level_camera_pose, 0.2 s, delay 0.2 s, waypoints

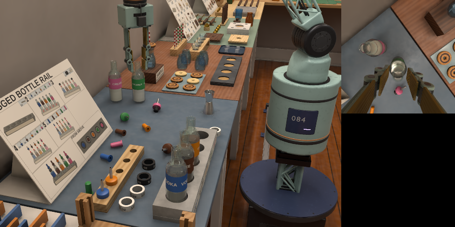R -135 501 1470, 0 100 0, 87 0 50, 48. Base. Camera 665, 0 44 90, 100 0 0
R466625617500600500587500550048 B500500500

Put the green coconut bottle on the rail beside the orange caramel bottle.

R466625618500600501587500549014
